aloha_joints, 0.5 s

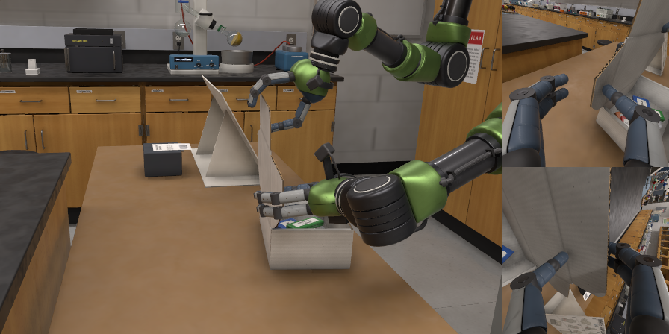R joints -28 5 108 -6 -102 27, 571 -30 275, 80 0 -60, 60 0 80, 49, tips 0 -34 145, 12 32 146, -12 32 146. L joints 23 8 64 74 -101 -12, 567 178 171, 72 -65 -25, -67 -74 0, 50, tips 0 34 145, 12 -33 147, -12 -33 146. Torso joints 756. Base. Camera 671 963 464, -7 -95 -29, -100 7 3
[0.393, 0.137, 1.114, 1.299, -1.758, -0.214, 0.39, 0.000, 0.034, 0.145, 0.012, -0.033, 0.147, -0.012, -0.033, 0.146, -0.496, 0.088, 1.885, -0.110, -1.772, 0.464, 0.39, 0.000, -0.034, 0.145, 0.012, 0.032, 0.146, -0.012, 0.032, 0.146, 0.756, 0.000, 0.000, 0.000]

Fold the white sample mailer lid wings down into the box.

[0.391, 0.143, 1.104, 1.299, -1.755, -0.216, 0.39, 0.000, 0.034, 0.145, 0.012, -0.033, 0.147, -0.012, -0.033, 0.146, -0.633, -0.155, 1.735, -0.523, -0.986, 0.800, 0.39, 0.000, -0.033, 0.145, 0.012, 0.033, 0.146, -0.012, 0.033, 0.146, 0.756, 0.000, 0.000, 0.000]
